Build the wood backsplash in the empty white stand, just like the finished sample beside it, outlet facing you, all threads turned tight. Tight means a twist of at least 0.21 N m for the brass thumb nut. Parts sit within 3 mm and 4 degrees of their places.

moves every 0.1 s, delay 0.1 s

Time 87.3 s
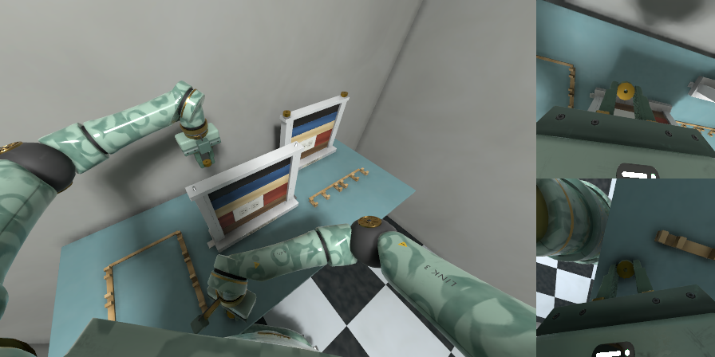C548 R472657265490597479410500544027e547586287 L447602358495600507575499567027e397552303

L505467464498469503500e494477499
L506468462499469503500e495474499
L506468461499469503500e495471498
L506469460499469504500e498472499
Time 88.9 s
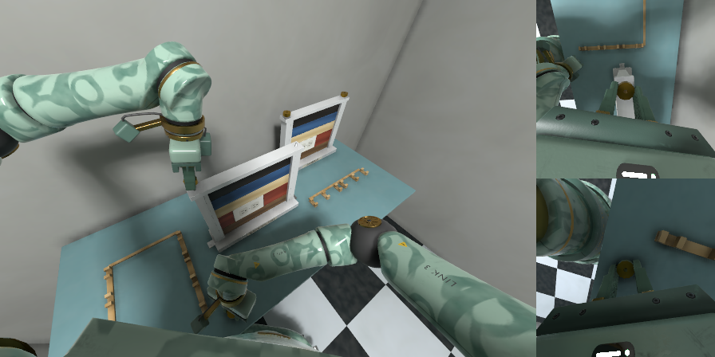C548 R472654265490597480410500544027e548585288 L453581318479597493471500596027e395535303

R508462512500503500500e513483512
R515461521500505500500
R520462528500507499500
R522466532500509499500
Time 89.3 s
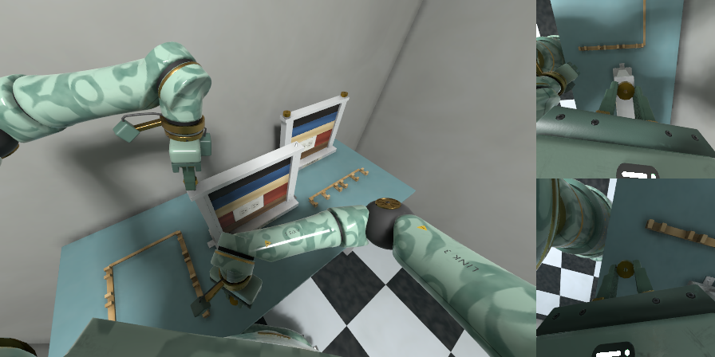C548 R478637274488597481414500551027e556576294 L453581318479597493471500596027e394535303

R523468533500509499500
R524467534500508499500
R523467534500508500500
R523468533501509500500e525481502
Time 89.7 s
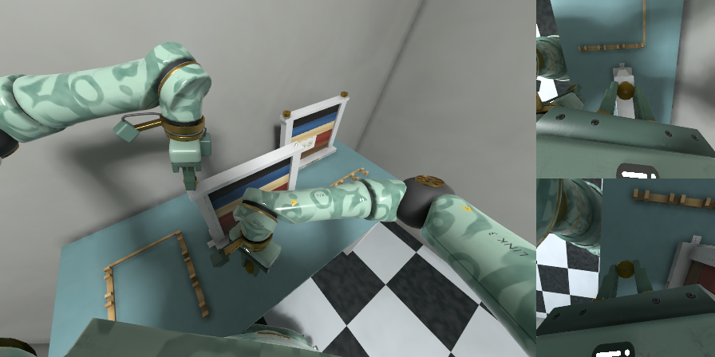C548 R488623289486598482421500562027e568565297 L453581318479597493471500596027e395535303

R523468533501509499500e523481501
R523468533500509499500
R523468534500509500500
R523468534500508500500
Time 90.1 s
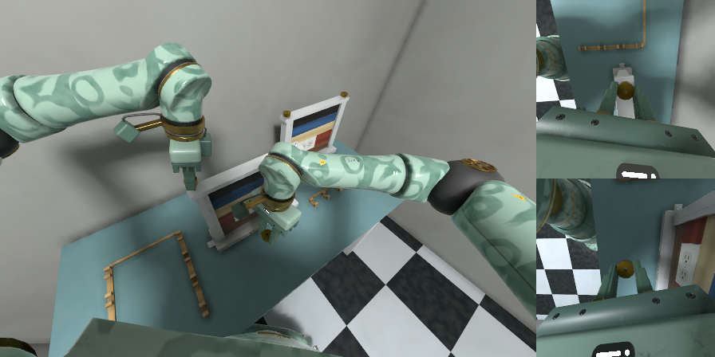C548 R498609304484598485431500572027e578557298 L453581318479597493471500596027e395535303

R523467533500508500500
R523467533500509500500
R522468534501509500500
R521469535501509500500
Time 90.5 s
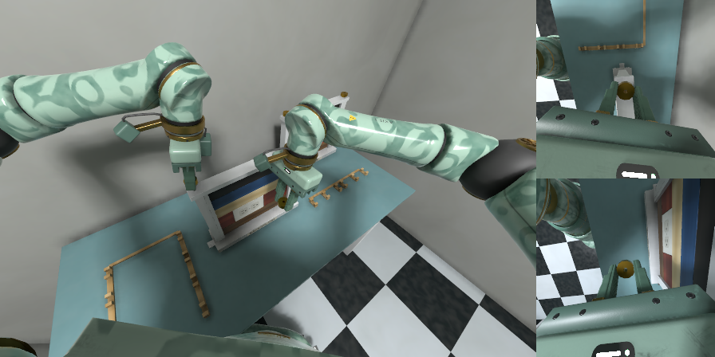C548 R508595320482598487441500581027e584546297 L453581318479597493471500596027e394535303

R519469537500509500500
R516469539500509500500
R513470540500509500500
R510472542500509500500e482483505
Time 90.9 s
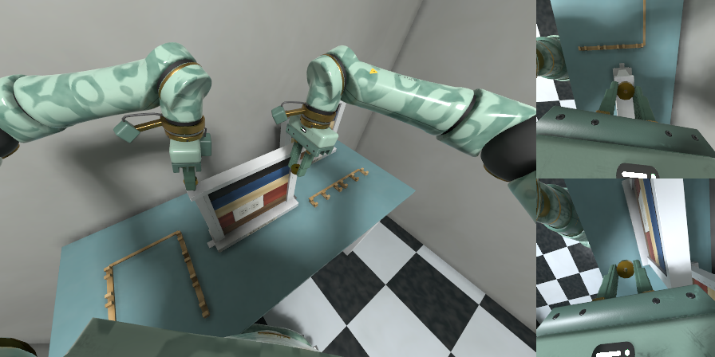C548 R515581337480597489453500588027e583536297 L453581318479597493471500596027e395535303

R506474544501509500500
R503479545501509500500
R500493542501508500500
R498509535501506500500
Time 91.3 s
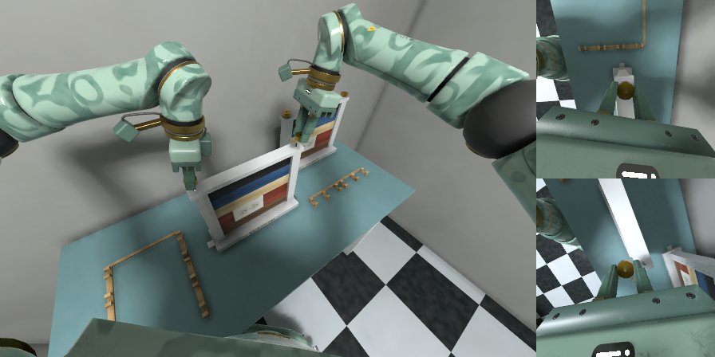C548 R517573356478597492465500594027e568530300 L453581318479597493471500596027e395535303

R499519520
R500521507501501499500
R500514501
hold
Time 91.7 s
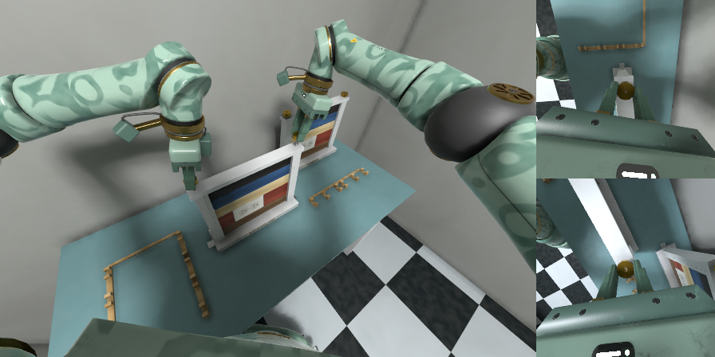C548 R517580362479597493467500595027e561533301 L453581318479597493471500596027e394535302

hold
hold
R501503499 L500503499
R501507498 L500507499
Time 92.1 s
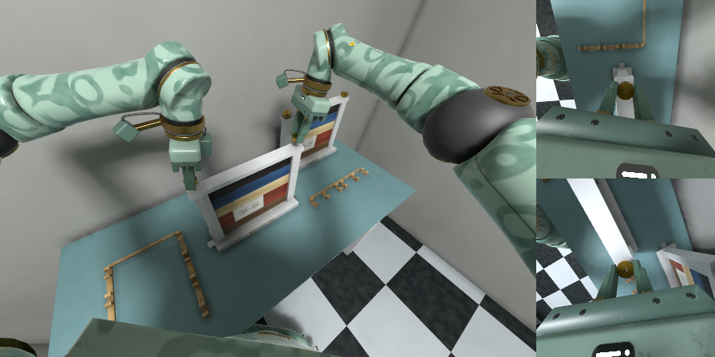C548 R517581362479597493467500595027e562534301 L453581318479597493471500596027e394535303

R500507499 L500507499
R500505500 L500505499
R500503499 L500503500
hold
